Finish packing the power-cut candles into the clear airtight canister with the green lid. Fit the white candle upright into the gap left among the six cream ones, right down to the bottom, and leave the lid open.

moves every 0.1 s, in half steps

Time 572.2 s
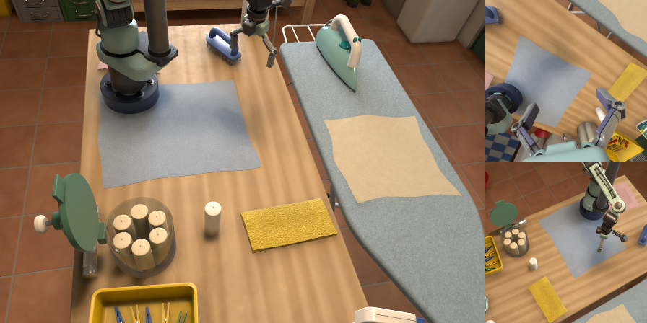C554 R520649436500600500583500444092e460586437

R500500500500500500470
R498504489503506499500
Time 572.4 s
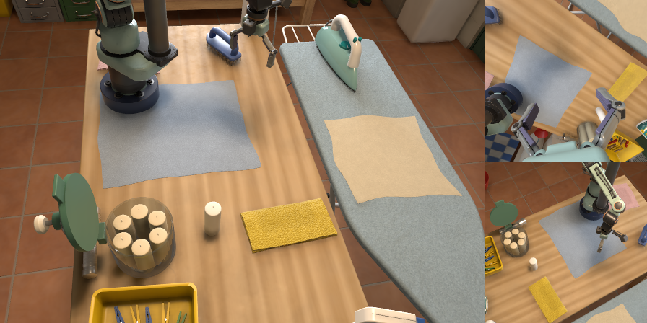C554 R520649436500600500583500444092e460586437

R492512471506518494500
R487520454510530492500
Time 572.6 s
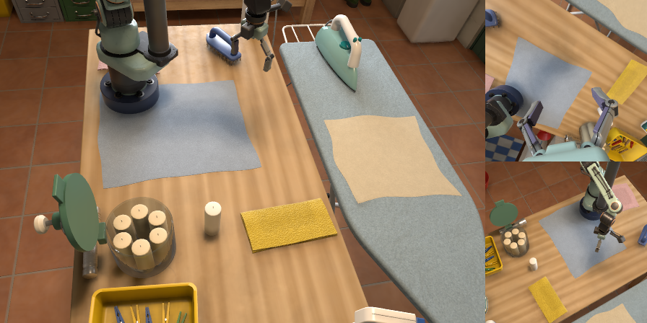C554 R520651433502600502579500439074e459586435

R483524441512538489500
R482526436512540489500
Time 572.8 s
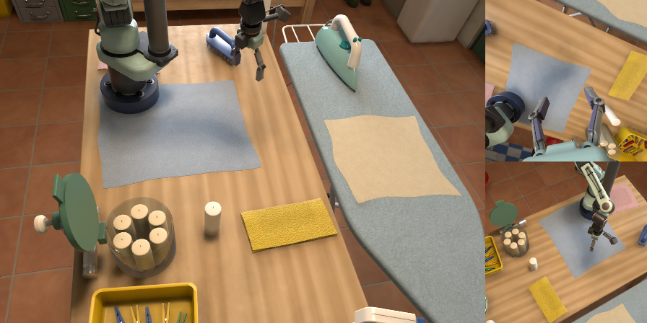C554 R518653428505600506571500430062e456588431

R481524433511540486500
R481524433511542486500
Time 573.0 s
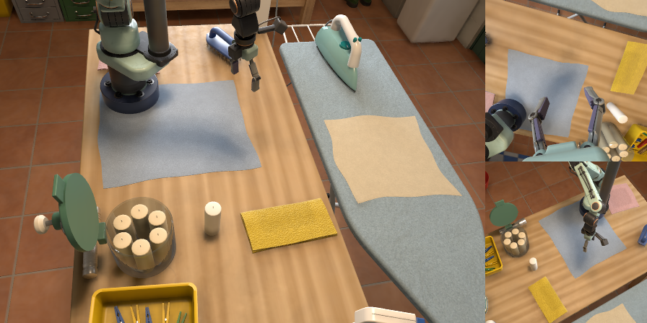C554 R516655422510599508562500422062e452590426

R481524433510542485500
R484524433510542485500
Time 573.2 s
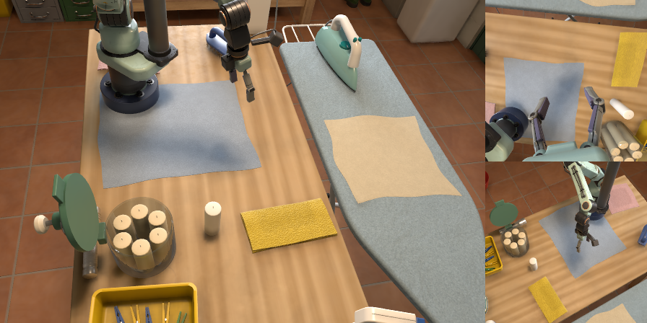C554 R515657416516598510551500414062e447592422

R484524433508542484500
R482524431506542483500
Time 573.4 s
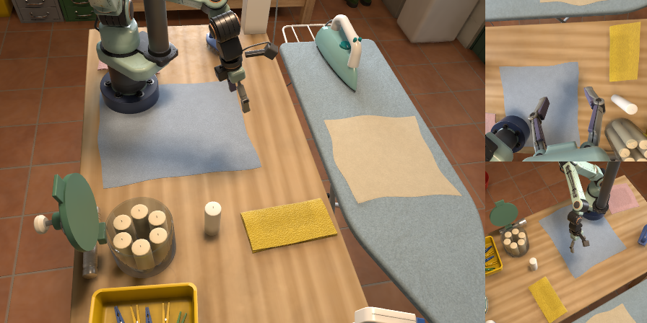C554 R513659410522597510540500408062e443595418

R482524431505540484500
R482524431504540483500
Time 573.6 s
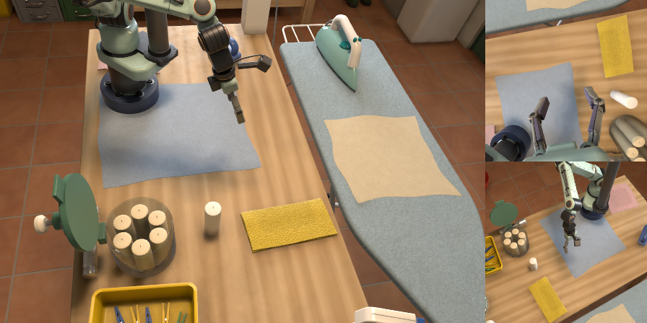C554 R512662403528596508528500404062e439597415

R481524433504542483500
R481524433502542482500e452536471
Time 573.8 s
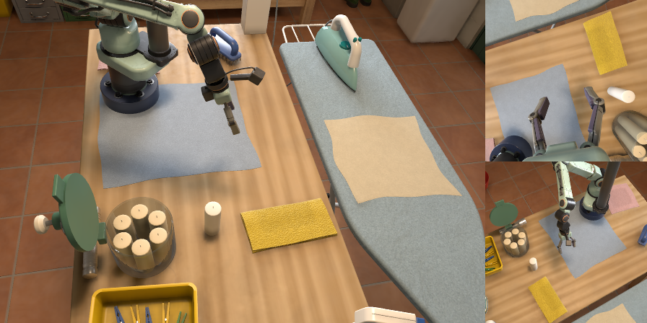C554 R510664398534594505515500401062e435600412

R481524433502542482500
R482526431499542483500
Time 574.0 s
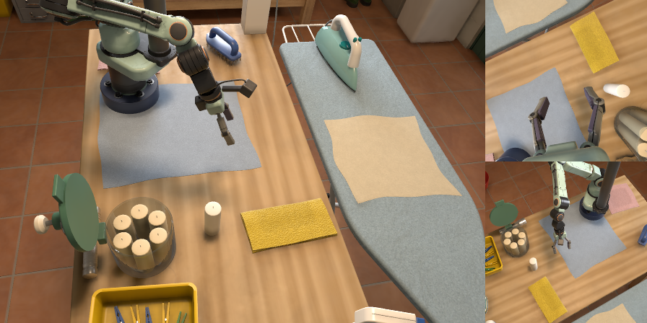C554 R509666391540592501502500400062e430604410

R481526433499542483500
R483528434497542482500
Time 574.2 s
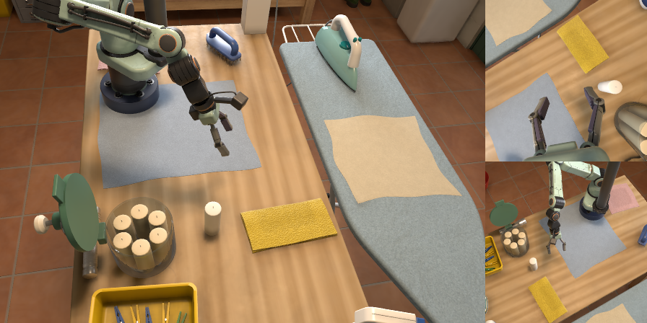C554 R507668385544589495489500401062e427607408

R483528434497542482500
R483530434495540482500
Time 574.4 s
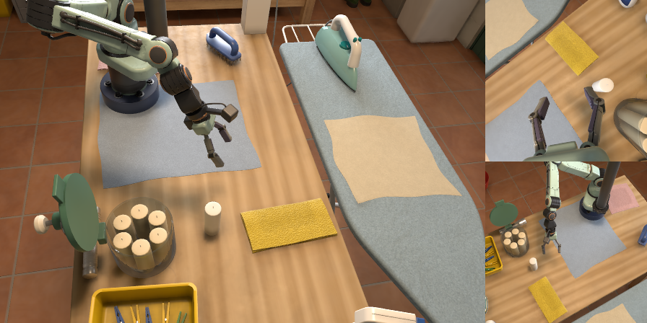C554 R506671380548587488476500403062e424610407

R483532434494540484500
R482534436494542484500
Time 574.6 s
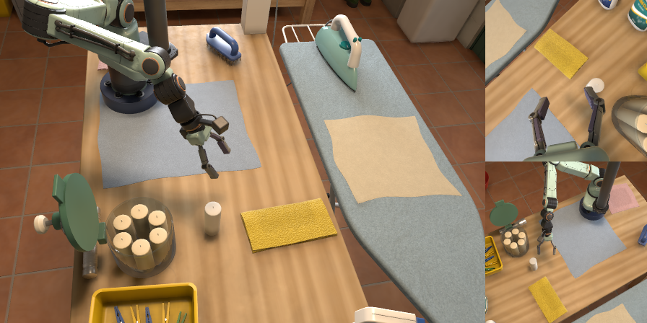C554 R504674374551584481464500407062e421613406

R482534436494542484500
R481536438491542485500e481542485
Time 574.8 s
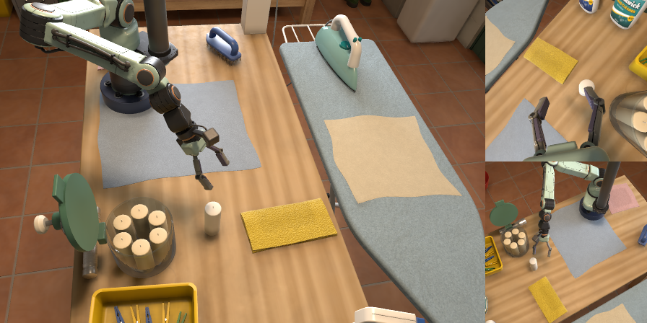C554 R502677368552581472452501412062e419616405

R482538439490542486500
R485534445490538486500
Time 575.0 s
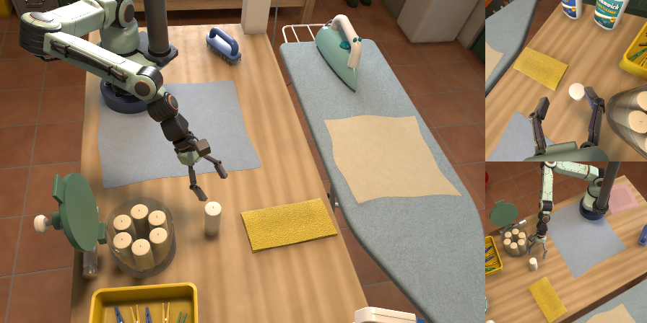C554 R501680362551578463441500419062e418620403

R488528456492530490500
R492518471494520494500
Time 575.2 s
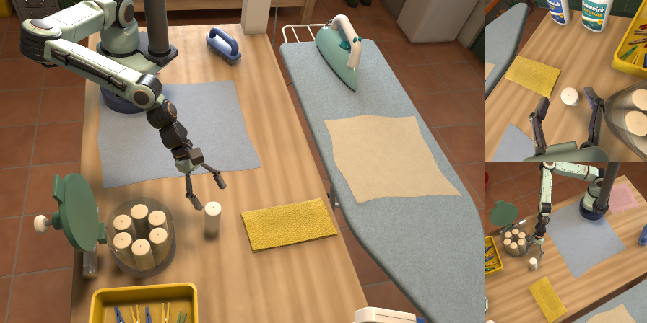C554 R500683359550575457434500425062e418623402

R497510486
hold
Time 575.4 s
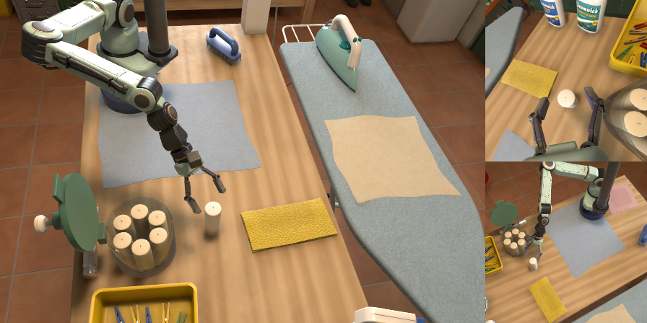C554 R500683357549575455432500427062e418623402

hold
R500502500
R506512502
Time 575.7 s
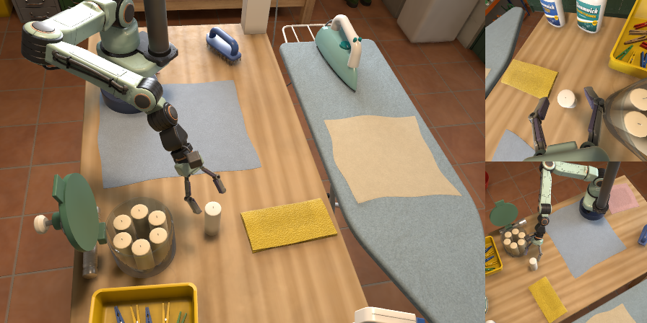C554 R500684357549575455432500427062e418624402

R512524500
R513530501
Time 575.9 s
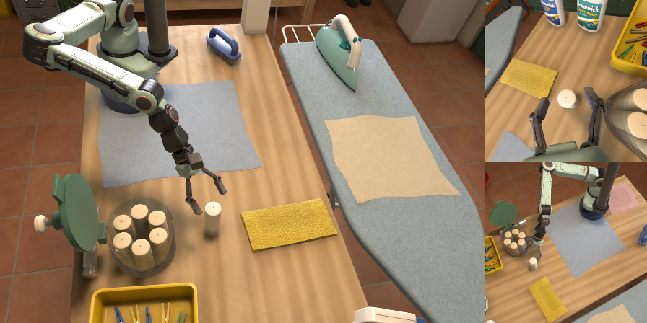C554 R501685358549575455432500426062e419625401

R510530499498500499500
R506528502
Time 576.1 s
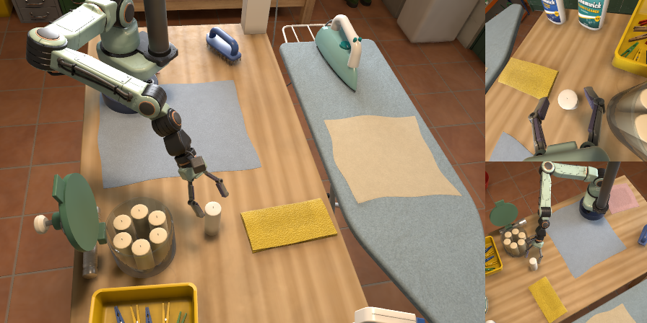C554 R501687357549575455432500426062e420626400

R504524500
R502516501
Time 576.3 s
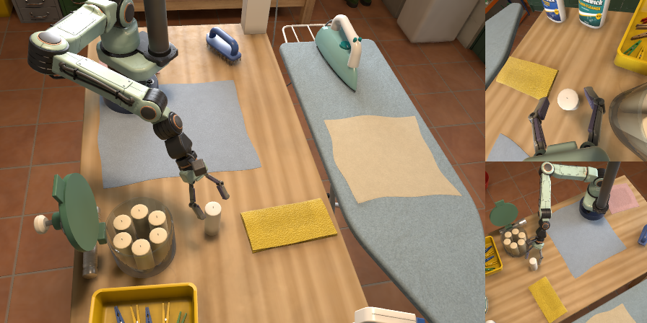C554 R502690358549574454432500426062e420628400

hold
hold
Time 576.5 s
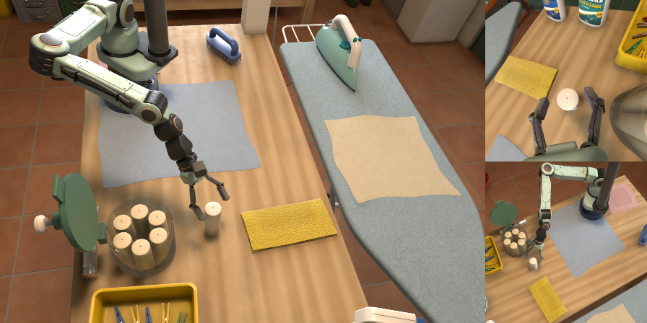C554 R502691358549574454432500426062e420629400

R500500500500500500460
R500500500500500500460
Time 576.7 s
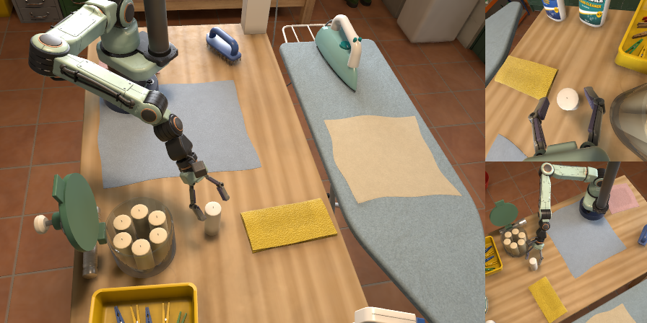C554 R502691358549574454432500426062e420629400

R500500500500500500460
R500500500500500500460
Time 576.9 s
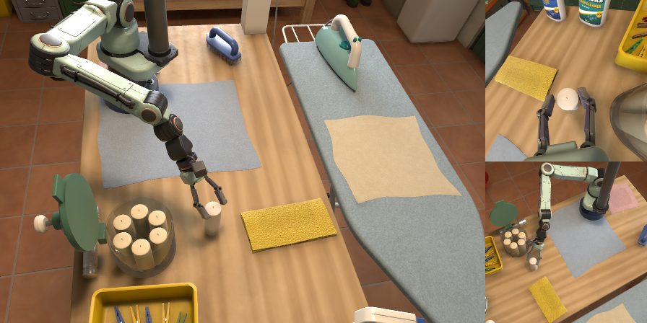C554 R502691358549574454432500426037e420629400

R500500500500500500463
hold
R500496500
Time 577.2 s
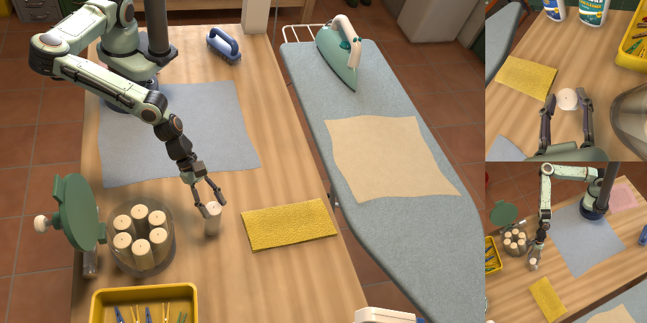C554 R502691358549574454432500426037e420629400

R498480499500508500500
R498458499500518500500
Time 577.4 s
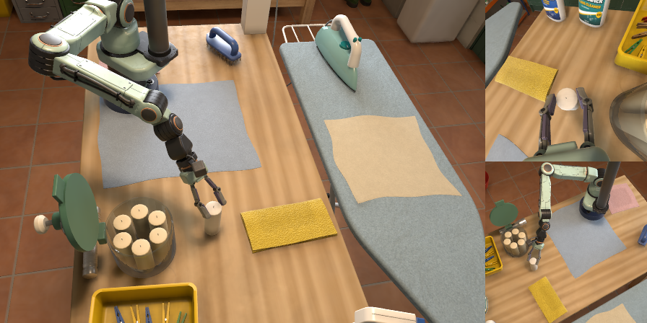C554 R502691358549574454432500427037e420628400

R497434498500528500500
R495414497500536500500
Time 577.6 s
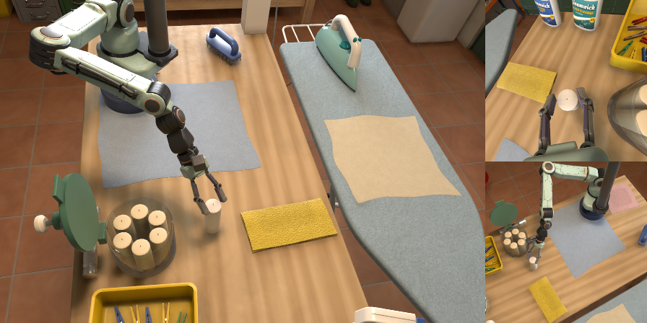C554 R502685357545574450426500433038e422624401

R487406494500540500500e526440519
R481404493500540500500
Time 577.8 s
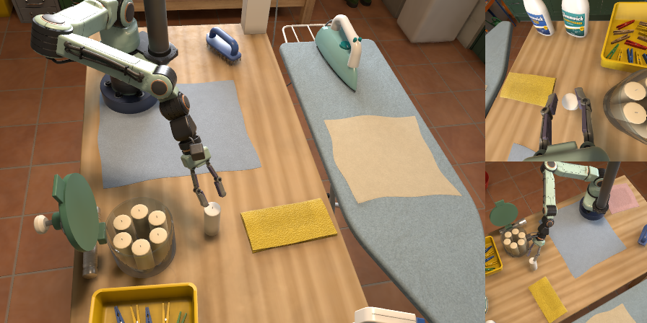C554 R501677357539574445418500442025e424618403

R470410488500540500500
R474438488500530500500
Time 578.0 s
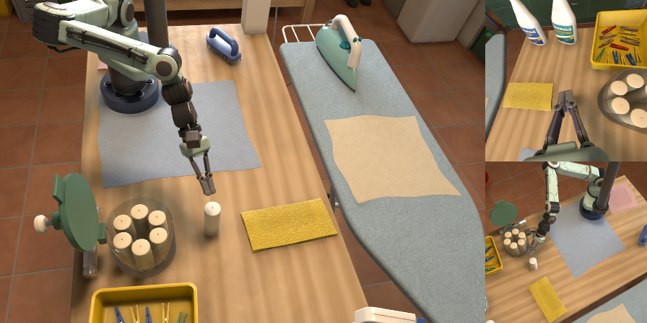C554 R499669356532574441412500453000e426613405

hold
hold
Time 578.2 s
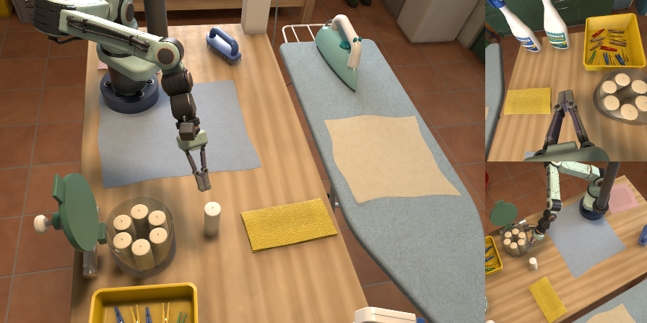C554 R497665355528574439409500458000e426611406

hold
R506522506500500500540
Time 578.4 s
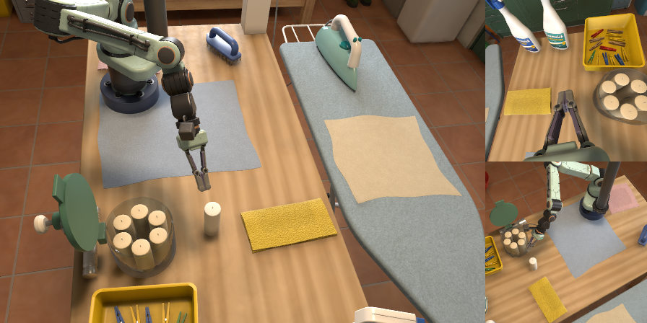C554 R497665355528574439409500459000e427611406

R511544512500502500540
R519572519500502500540
